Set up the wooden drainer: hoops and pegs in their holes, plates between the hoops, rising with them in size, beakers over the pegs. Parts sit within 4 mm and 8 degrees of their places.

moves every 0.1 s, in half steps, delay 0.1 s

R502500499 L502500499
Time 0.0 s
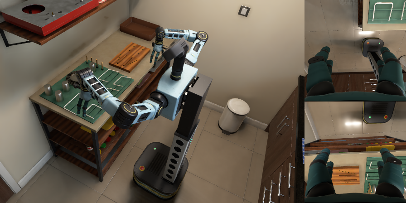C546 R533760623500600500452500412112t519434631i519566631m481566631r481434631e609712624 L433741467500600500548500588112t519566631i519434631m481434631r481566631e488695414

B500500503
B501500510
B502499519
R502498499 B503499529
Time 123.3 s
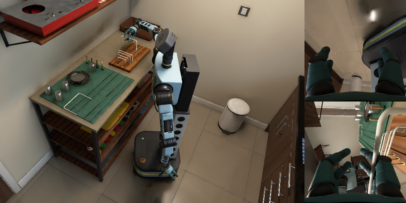C546 R469761687459521411510598518020t519482631i519518631m481519631r481482631e533738673 L574926465531595507427519565112t519566631i519434631m481434631r481566631e552798456

B502503500
hold
hold
B500501500
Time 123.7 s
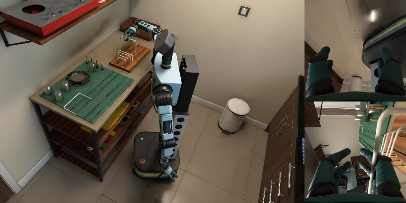C546 R468761686459521411510598518020t519482631i519518631m481519631r481482631e533738672 L573926464531595507427519565112t519566631i519434631m481434631r481566631e552798455

R502498498 B501503500
B502504500
B503505500
B504506500
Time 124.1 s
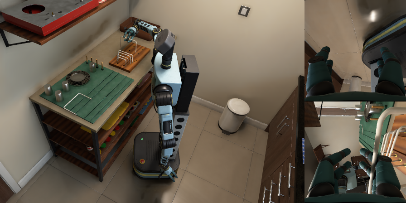C546 R467761684459521411510598518020t519482631i519518631m481519631r481482631e532738670 L573926463531595507427519565112t519566631i519434631m481434631r481566631e551798453

B505507500
B505508500
B505508500
B505509500
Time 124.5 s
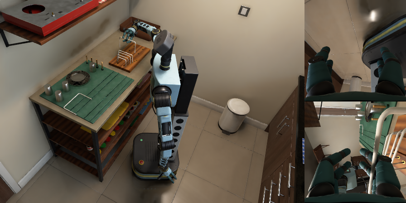C546 R465761681459521411510598518020t519482631i519518631m481519631r481482631e530738667 L571926459531595507427519565112t519566631i519434631m481434631r481566631e549798450

B505509500
B505509500
B505508500
B505507500
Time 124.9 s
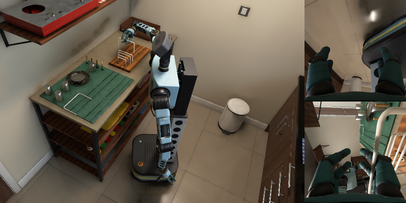C546 R463761677459521411510598518020t519482631i519518631m481519631r481482631e528738663 L569926455531595507427519565112t519566631i519434631m481434631r481566631e547798446

B504507500
B503506500
B503505500
B503503501
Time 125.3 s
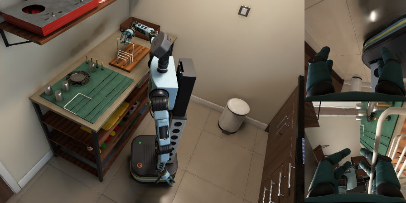C546 R462761674459521411510598518020t519482631i519518631m481519631r481482631e526738660 L567926453531595507427519565112t519566631i519434631m481434631r481566631e546798443

B502502500
hold
B500501500
B501502501
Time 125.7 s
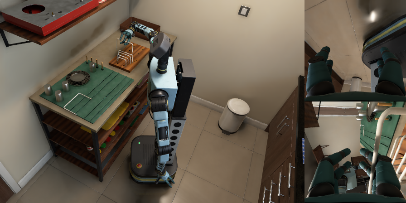C546 R461761674459521411510598518020t519482631i519518631m481519631r481482631e526738660 L567926452531595507427519565112t519566631i519434631m481434631r481566631e545798442

B502503500
B502504500
Ri500499499 B503506500
B504507500
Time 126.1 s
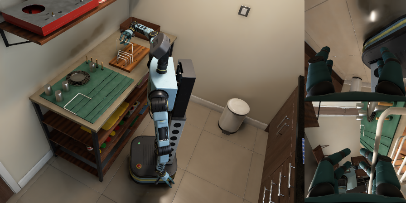C546 R460761672459521411510598518020t519482631i519518631m481519631r481482631e525738658 L566926450531595507427519565112t519566631i519434631m481434631r481566631e544798441

B505508500
B505508500
Ri500501500 B505508500
B505508500
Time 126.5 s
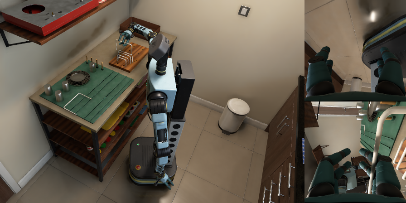C546 R458761668459521411510598518019t519482631i519517630m481519631r481482631e523738654 L564926446531595507427519565112t519566631i519434631m481434631r481566631e542798437

B505509500
Ri500500501 B505509500
B505508500
B505507500
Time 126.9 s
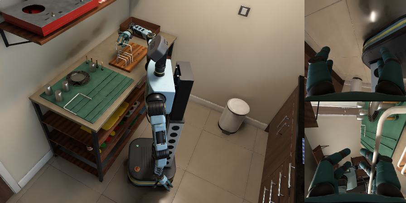C546 R456761664459521411510598518020t519482631i519518631m481519631r481482631e521738650 L562926443531595507427519565112t519566631i519434631m481434631r481566631e540798433

B504507500
B503506500
B503504500
B502503500
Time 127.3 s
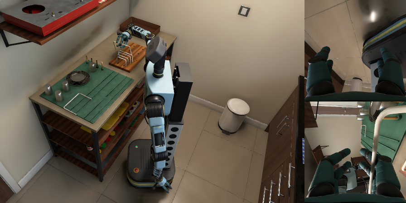C546 R454761661459521411510598518020t519482631i519518631m481519631r481482631e519738648 L560926440531595507427519565112t519566631i519434631m481434631r481566631e539798431

hold
B501501500
B501502500
B502503500
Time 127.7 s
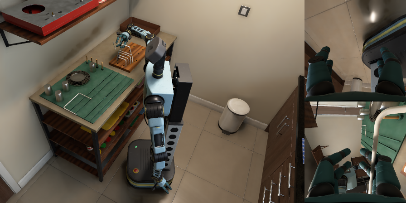C546 R454761661459521411510598518020t519482631i519518631m481519631r481482631e519738647 L560926439531595507427519565112t519566631i519434631m481434631r481566631e538798430

B503505501
B504507501
B505508500
B505508500
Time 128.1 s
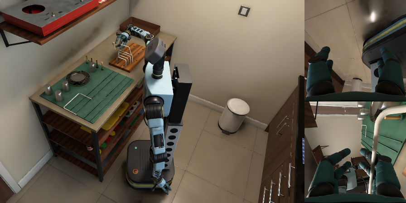C546 R452761658459521411510598518020t519482631i519518631m481519631r481482631e517738644 L559926436531595507427519565112t519566631i519434631m481434631r481566631e537798427

B504507500
B504506500
B503504500
hold
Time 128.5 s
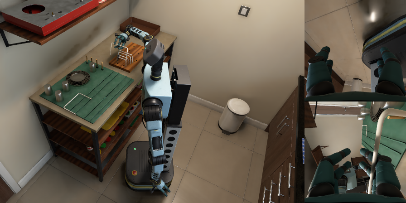C546 R451761655459521411510598518020t519482631i519518631m481519631r481482631e516738642 L557926434531595507427519565112t519566631i519434631m481434631r481566631e535798424

hold
hold
hold
hold
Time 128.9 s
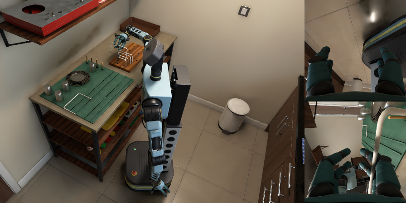C546 R451761655459521411510598518020t519482631i519518631m481519631r481482631e516738642 L557926434531595507427519565112t519566631i519434631m481434631r481566631e535798424

hold
hold
hold
R488504478508492502500t500503500i500497499m500496500r500503500
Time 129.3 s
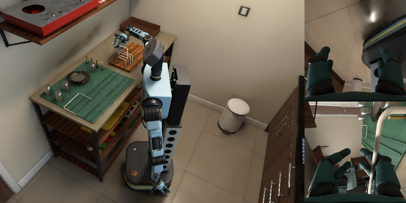C546 R451761655459521411510598518020t519482631i519518631m481519631r481482631e516738642 L557926434531595507427519565112t519566631i519434631m481434631r481566631e536798424

R473512458516484506500t500503499i500494498m500496499r500505499
R457518437526478508500t500506498i500488496m500490497r500511497
R449522425530472510500t500509496i500484493m500486494r500515493
R445524417534470512500i500486494m500487494r500513494
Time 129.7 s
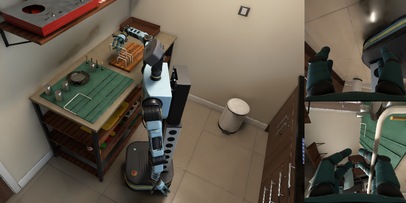C546 R445764647469530410504595530003t519489629i519508628m481510628r481492628e515738641 L557926434531595507427519565112t519566631i519434631m481434631r481566631e536798424

R445524415534470512500t500507498i500489496m500489496r500510496
R443524415536470512500t500502500i500497500m500496499r500503499
R445524415536470512500t500494503i500512505m500508504r500491504
R445524415534470512500t500494503i500514506m500508504r500491504
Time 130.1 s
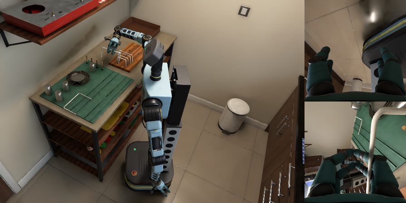C546 R437768635481544412493588546000t519491628i519504627m481507627r481494627e510738641 L557926434531595507427519565112t519566631i519434631m481434631r481566631e535798424

R445524415534470512500i500515505
R445524415534470512500i500510503
R445524415534468514500i500506501
R445524415534468514500
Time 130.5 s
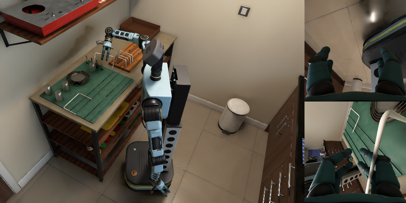C546 R427773621493560420479577560018t519485631i519520633m481514631r481486631e502738640 L557926434531595507427519565112t519566631i519434631m481434631r481566631e535798424

R445524413534470512500i500500499
R445524413534470512500i500498499
R445524413536470512500i500496499e432494473
R445524413536470514500i500496499e430492467
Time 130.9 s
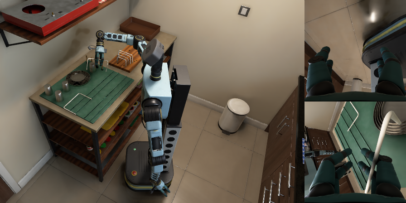C546 R417778606503576435460560569018t519485631i519520632m481514631r481486631e491738636 L557926434531595507427519565112t519566631i519434631m481434631r481566631e535798424

R447524413534470514500i500496499e427488459
R447524413534470514500i500496499
R447524413534468512500
R447524413534468512500
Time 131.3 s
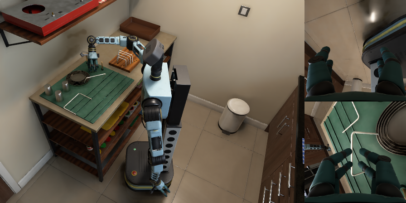C546 R408782594507586450446545571015t519485631i519516631m481515631r481486631e479736629 L557926434531595507427519565112t519566631i519434631m481434631r481566631e535798425

R447526413534470512500
R447526413534470514500
R447526415534470514500
R449526413534470514500
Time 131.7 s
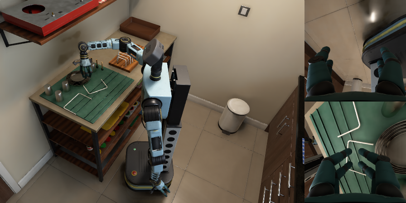C546 R398788579509596472430526566014t519485631i519515631m481515631r481486631e465735618 L557926433531595507427519565112t519566631i519434631m481434631r481566631e535798425

R449526413534470514500
R449526413534468514500
R449528417534470512500
R455534427530474512500
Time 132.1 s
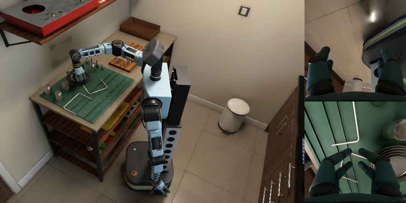C546 R390792567507599490419511557014t519485631i519515631m481515631r481486631e455735600 L557926433531595507427519565112t519566631i519434631m481434631r481566631e535798425

R465542442524480510500
R480544464516486506500
R492540484
R498528496502498502500
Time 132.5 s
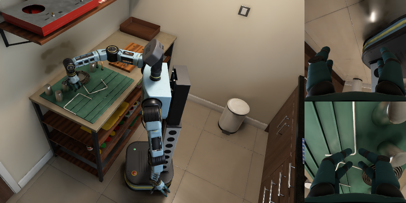C546 R384799558503600504413501549014t519485631i519515631m481515631r481486631e451737588 L557926433531595507427519565112t519566631i519434631m481434631r481566631e535798425

hold
hold
hold
hold
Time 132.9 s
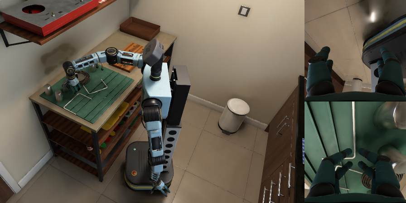C546 R383801557503600505412500548014t519485631i519515631m481515631r481486631e451738588 L557926433531595507427519565112t519566631i519434631m481434631r481566631e535798425

hold
hold
hold
R504500504
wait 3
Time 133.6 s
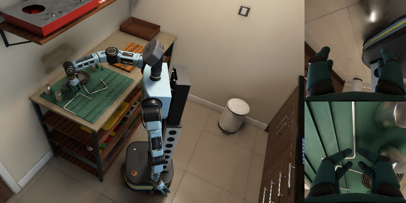C546 R383802558503600505412500548014t519485631i519515631m481515631r481486631e451738588 L557926433531595507427519565112t519566631i519434631m481434631r481566631e535798425

R502498500
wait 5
R502494502 L500494500
R502482502e500478498 L500482500e500482496
R502466500e500462498 L502466500e500466500
R502454500e500452498 L502456500e498456504
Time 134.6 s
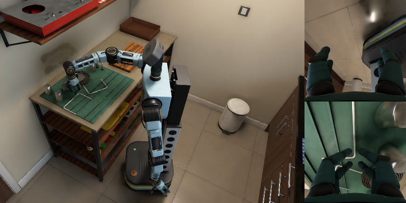C546 R383800558503600505412500548014t519485631i519515631m481515631r481486631e451735588 L557924433531595507427519565112t519566631i519434631m481434631r481566631e536795424

R502458500e500458498 L500458502e498458504
R502472502
hold
hold
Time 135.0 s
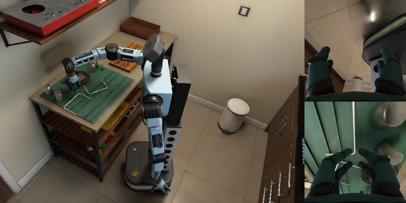C546 R383794558503600505412500548014t519485631i519515631m481515631r481486631e451730588 L557918433531595507427519565112t519566631i519434631m481434631r481566631e535790425

L502498500
hold
hold
hold
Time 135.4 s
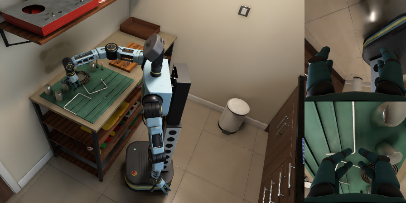C546 R383794558503600505412500548014t519485631i519515631m481515631r481486631e451730588 L557918433531595507427519565112t519566631i519434631m481434631r481566631e536790424

B501502500
B506510500
B512522501
B519534501
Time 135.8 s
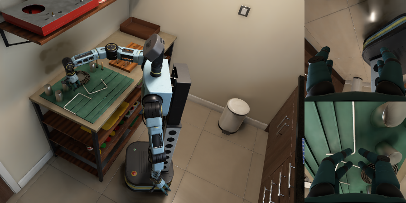C546 R382794555502600504412500548014t519485631i519515631m481515631r481486631e448730583 L555918430531595506426520565112t519566631i519434631m481434631r481566631e533790420

B524543501
B527549502
B529553502
R504498502 B529553502
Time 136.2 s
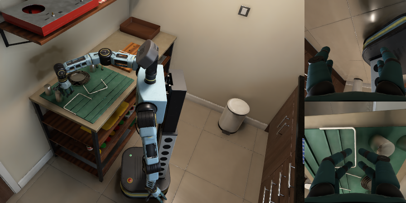C546 R370794531503600505412500548014t519485631i519515631m481515631r481486631e437730562 L545918408531595507426519565112t519566631i519434631m481434631r481566631e523790398

B528550502
B525545502
B521537501
B515526500
